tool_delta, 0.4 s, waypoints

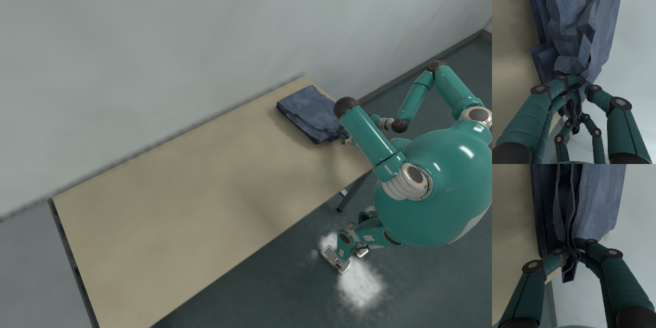R 618 1104 1023, -55 57 61, -37 -82 43, 0, tips 0 -10 146, 12 7 147, -12 7 147. L 528 1097 953, -28 50 82, -17 -87 47, 1, tips 0 18 147, 12 0 147, -12 -1 147. Base. Camera 1195, 2 83 56, 100 -3 0

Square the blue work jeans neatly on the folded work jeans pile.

R500501499t500532479i500474485m500475486 L500501500500500500499t500491499i500501500m500501500 B500500500
